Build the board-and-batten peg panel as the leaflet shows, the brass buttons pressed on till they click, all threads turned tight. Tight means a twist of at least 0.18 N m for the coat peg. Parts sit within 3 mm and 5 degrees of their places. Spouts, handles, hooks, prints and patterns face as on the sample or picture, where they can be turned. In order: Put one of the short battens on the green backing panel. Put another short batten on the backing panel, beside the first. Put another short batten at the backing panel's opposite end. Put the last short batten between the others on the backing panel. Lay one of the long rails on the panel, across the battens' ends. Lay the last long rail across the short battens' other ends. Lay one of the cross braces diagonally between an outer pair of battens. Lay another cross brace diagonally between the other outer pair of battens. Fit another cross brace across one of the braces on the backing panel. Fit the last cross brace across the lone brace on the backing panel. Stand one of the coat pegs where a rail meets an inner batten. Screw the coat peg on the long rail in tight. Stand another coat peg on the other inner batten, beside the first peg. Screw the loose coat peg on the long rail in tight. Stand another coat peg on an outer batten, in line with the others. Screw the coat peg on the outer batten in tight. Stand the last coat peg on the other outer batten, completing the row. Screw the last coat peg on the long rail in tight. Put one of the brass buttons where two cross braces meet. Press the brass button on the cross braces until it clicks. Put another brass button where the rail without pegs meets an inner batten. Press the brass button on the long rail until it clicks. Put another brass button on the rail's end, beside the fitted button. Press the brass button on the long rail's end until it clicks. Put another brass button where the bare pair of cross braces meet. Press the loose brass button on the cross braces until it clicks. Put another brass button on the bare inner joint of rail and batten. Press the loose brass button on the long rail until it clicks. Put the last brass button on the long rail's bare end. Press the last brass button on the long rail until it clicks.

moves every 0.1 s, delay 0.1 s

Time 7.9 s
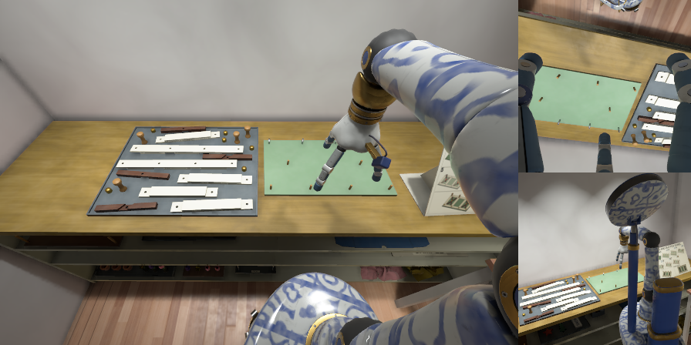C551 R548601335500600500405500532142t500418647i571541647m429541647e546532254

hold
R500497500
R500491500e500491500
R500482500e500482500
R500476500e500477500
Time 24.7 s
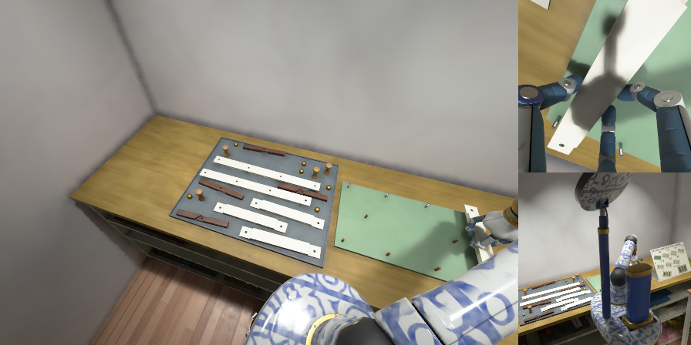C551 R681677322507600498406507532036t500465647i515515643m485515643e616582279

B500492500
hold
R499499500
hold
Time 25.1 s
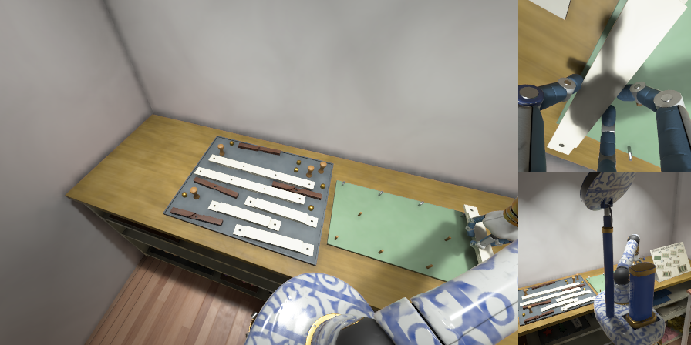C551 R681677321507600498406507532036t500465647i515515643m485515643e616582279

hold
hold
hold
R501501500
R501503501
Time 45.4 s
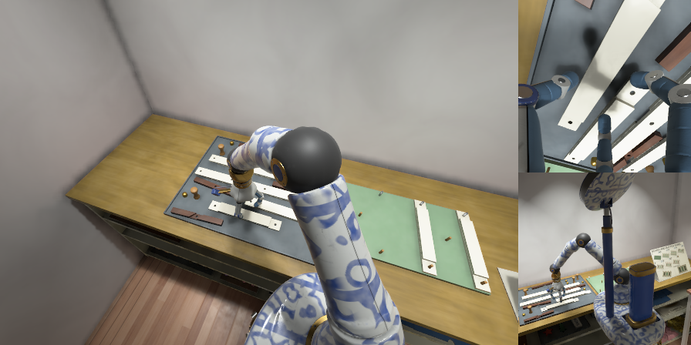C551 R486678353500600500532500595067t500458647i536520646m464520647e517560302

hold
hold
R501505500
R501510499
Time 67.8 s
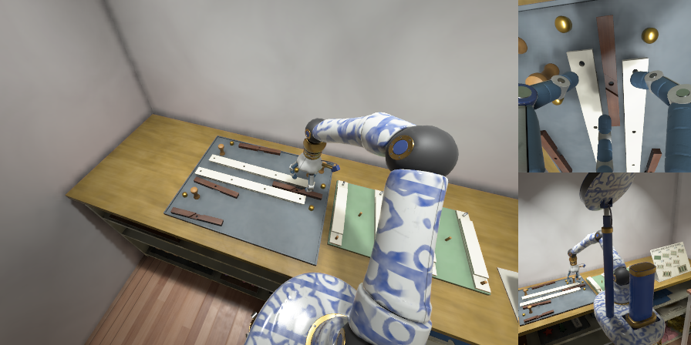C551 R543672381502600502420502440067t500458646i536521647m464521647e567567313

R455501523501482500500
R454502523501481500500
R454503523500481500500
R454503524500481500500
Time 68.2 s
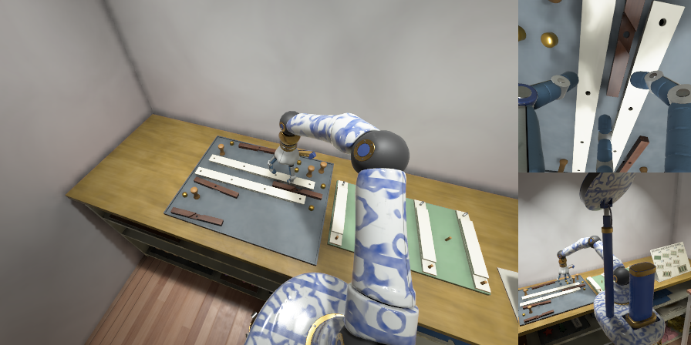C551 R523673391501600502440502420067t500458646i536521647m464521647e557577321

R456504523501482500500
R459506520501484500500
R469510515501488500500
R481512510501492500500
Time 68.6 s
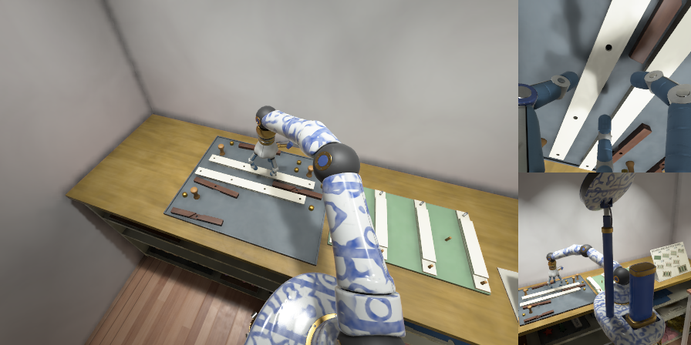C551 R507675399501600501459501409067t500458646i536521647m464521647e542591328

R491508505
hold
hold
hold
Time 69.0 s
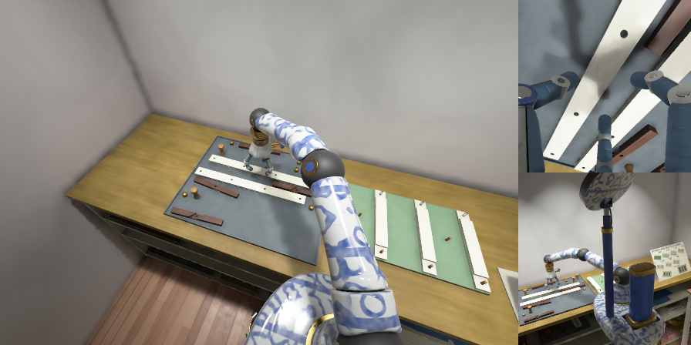C551 R501678402501600502466502406067t500458646i536521647m464521647e537598330

hold
R500505501499499501500
R499510501498499501500
R499514501
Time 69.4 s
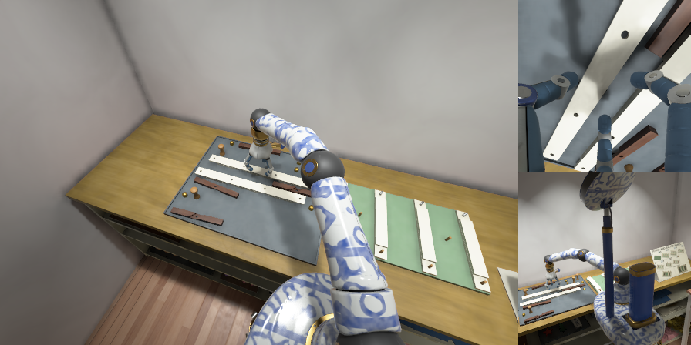C551 R501680402500600501467501406067t500458646i536521647m464521647e536599330

R500514501499500500500
R500515500
R500515500
R500513500
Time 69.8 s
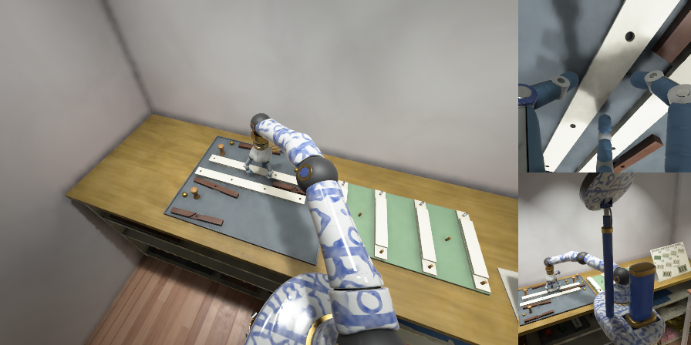C551 R501686402500600499467499406067t500458646i536521647m464521647e535604330

R500508500t500502500i497498500m503498500
R500504500t500508500i493496500m507496500
R500502500t500512500i489494500m511494500
R500501500t500511500i489494500m511494500
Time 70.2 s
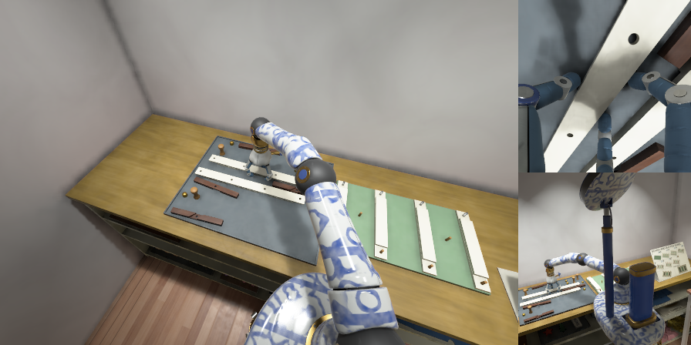C551 R501689402500600499467499406058t500463646i532519647m468519647e534607331

Rt500502500i497498499m503498499
Rt500508497i490493496m509493496
Rt500515494i483488491m516488492
Rt500518493i482487491m517487491
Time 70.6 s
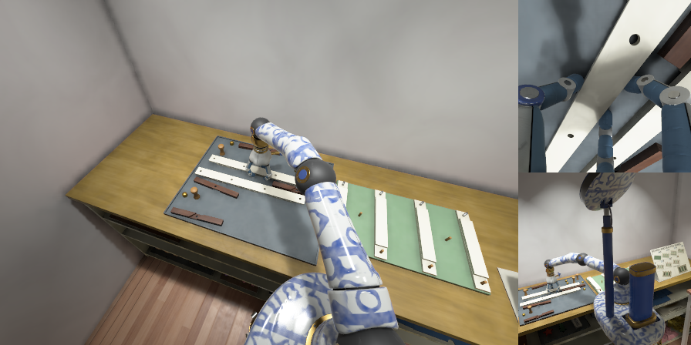C551 R501689402500600500467499406048t500465647i525517646m474517646e534607331

Rt500521493i485486493m515486493
Ri492486495m509487495
Rt500520494i488488494m513488494
R500498500
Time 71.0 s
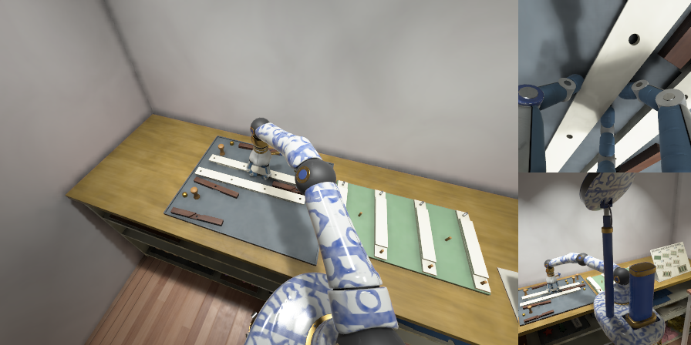C551 R501689402500600500467500406039t500465646i518515644m481515644e534607331

R500490500
R501479499
R503466498500502500500
R505457496500504500500
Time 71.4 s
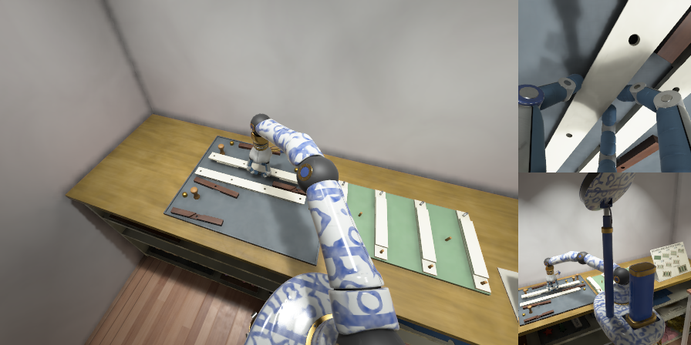C551 R501685402500600500467500406035t500465647i514515643m486515643e535604330

R512450492500509500500
R519447487500514500500
R525453483500518500500
R528462482500520500500i493488495m507489495
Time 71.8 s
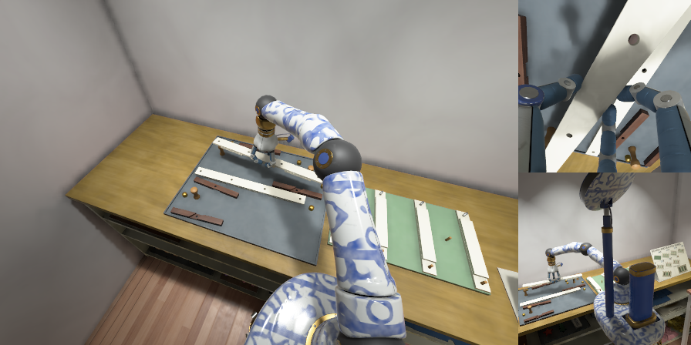C551 R507663398500600501452500412035t500465647i514515643m486515643e541588327

R530470482500521500500e526466482
R530475482500521500500
R530480483499522500500
R530484484499522500500
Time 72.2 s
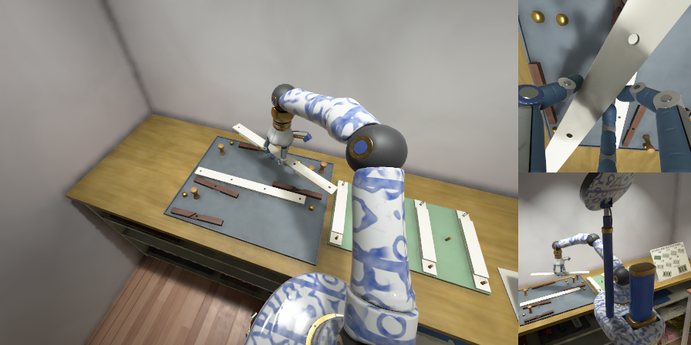C551 R520651390500600501428501431035t500465647i514515643m486515643e552571319

R530487485500521499500
R530489485500520499500
R531490485500521499500
R531492487499521500500
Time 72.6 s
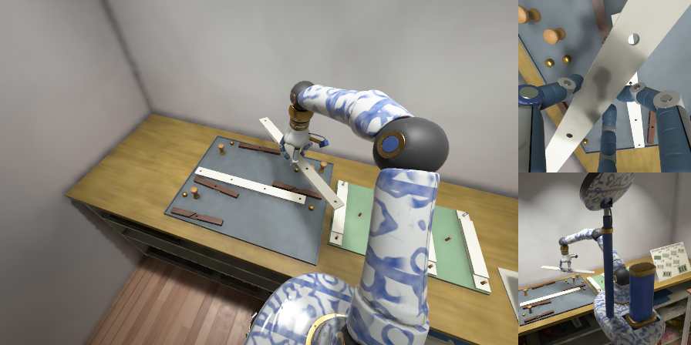C551 R532646384501600501410502457035t500465647i514515643m486515643e558562311

R531493488499521500500
R531495488500521499500
R531496488500521499500
R532497489500521499500
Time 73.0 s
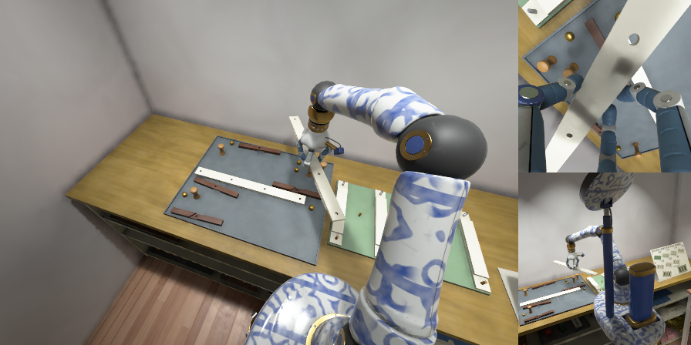C551 R546643379502600501401502487035t500465647i514515643m486515643e562556304

R532498490499521499500
R532499491499521499500
R532500491500521499500
R532500492500521499500
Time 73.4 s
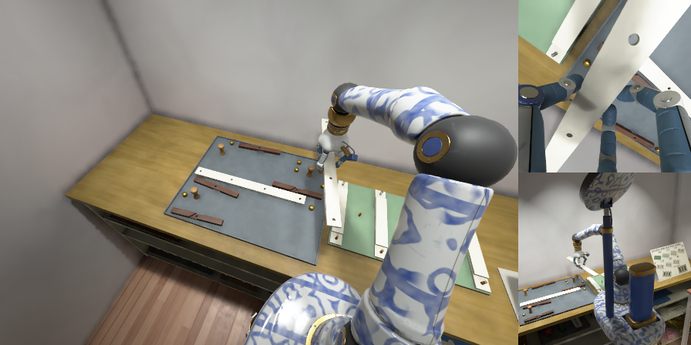C551 R559643375503600499402503518035t500465647i514515643m486515643e565553299

R532501493499520500500
R533502493499520499500
R534503494500521499500
R533504494500521499500
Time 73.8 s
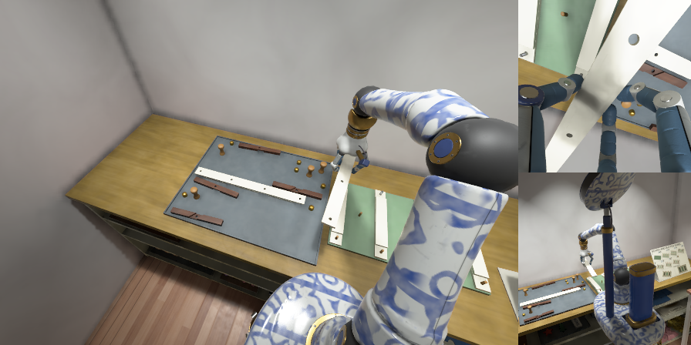C551 R573644372503600498412504547035t500465647i514515643m486515643e568552297

R533505495500521499500
R534505496500521499500
R534506497500521499500
R534507497500521499500
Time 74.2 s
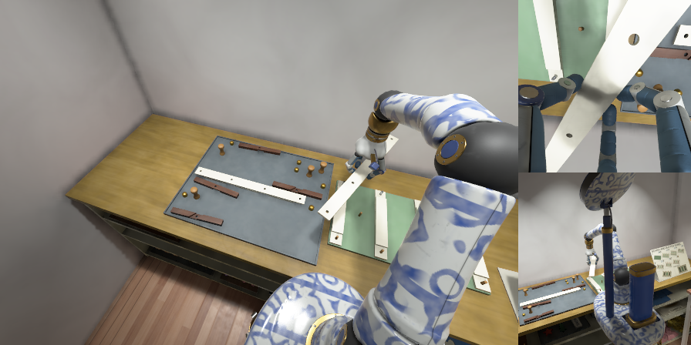C551 R586646370503600497428505569035t500465647i514515643m486515643e572553297

R534508498499521500500
R535508498499520500500
R535509499500520499500
R535510500500521499500
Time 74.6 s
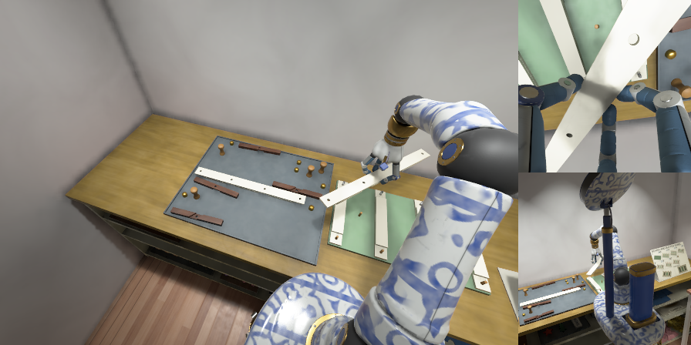C551 R602650369502600494456506590035t500465647i514515643m486515643e577558300

R535512500500521499500
R536514501500521499500
R536515502500521500500
R536516502500521500500
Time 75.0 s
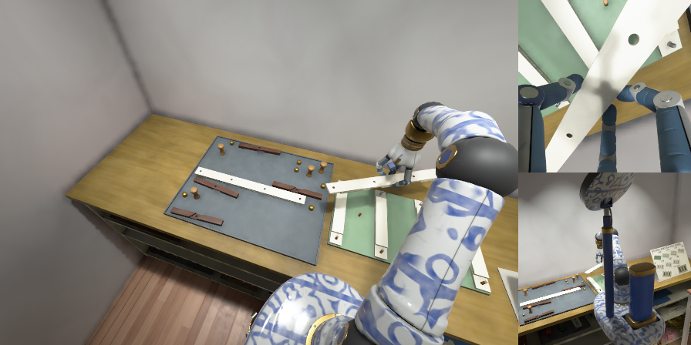C551 R618656370501600494486506599035t500465647i514515643m486515643e583565304

R536519503500520499500
R535522504500520499500
R534527504500520500500
R532532504500518500500
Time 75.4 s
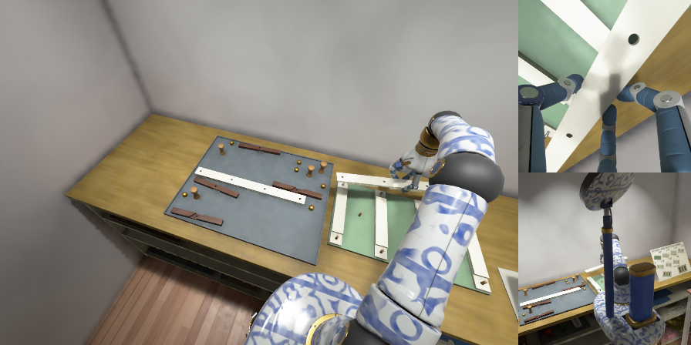C551 R631663371499600493513507599035t500465647i514515643m486515643e590579309

R522532503500512499500
R510529502500506499500
R503518500
R501508500
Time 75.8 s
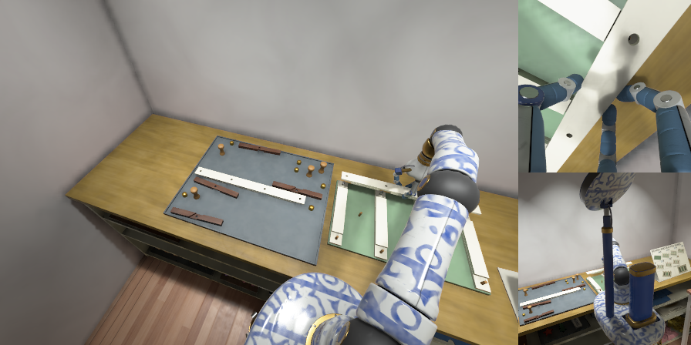C551 R641677372497600493532508594035t500465647i514515643m486515643e596595312

R500502500
hold
hold
hold
hold
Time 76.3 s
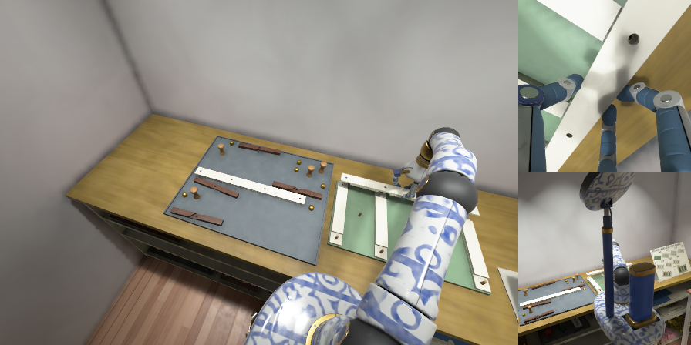C551 R641679372498600493532507595035t500465647i514515643m486515643e596596312

hold
R500501499
R500504499
R500505499
R500505499
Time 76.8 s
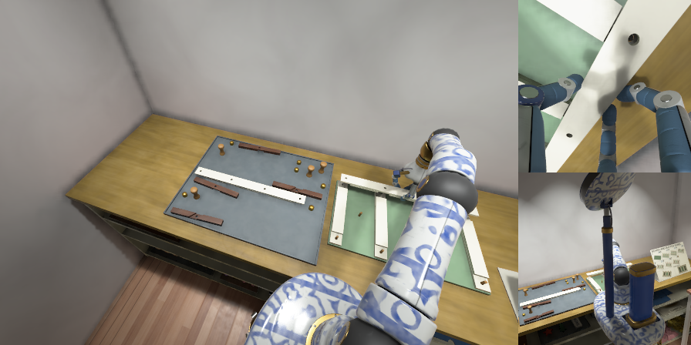C551 R641680372498600493532508595035t500465647i514515643m486515643e596597312

R500505499501500499500
R500505499
R500504500
R500505500
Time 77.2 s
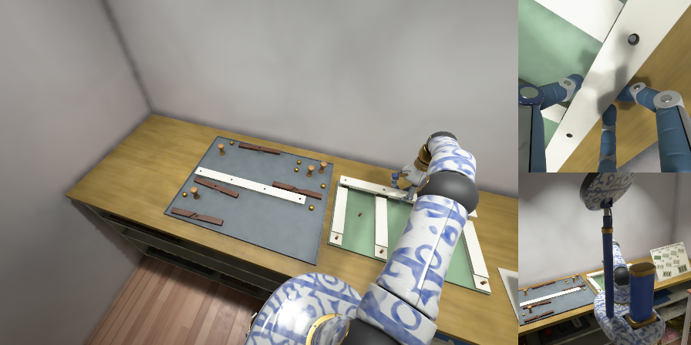C551 R641682372499600494532506595035t500465647i514515643m486515643e596596312

R500506500
R500505499
R500505499
R501505499
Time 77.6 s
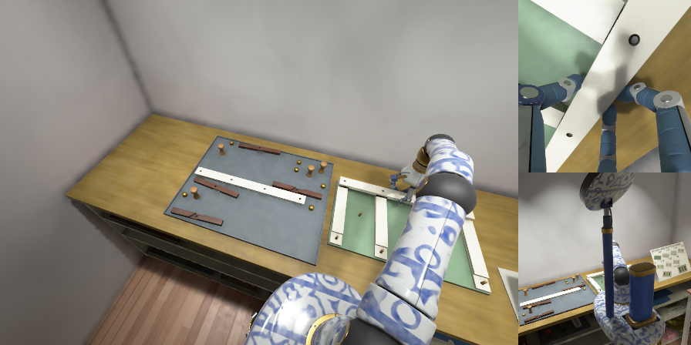C551 R641685372499600494532506595035t500465647i514515643m486515643e596598312

R501505499
R499504500
R498503500
R498503500
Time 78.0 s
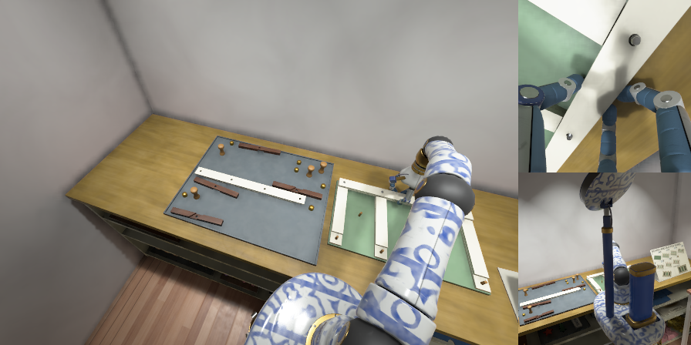C551 R641687372498600494532506595035t500465647i514515643m486515643e597599313

R500499500
R500499500
hold
hold
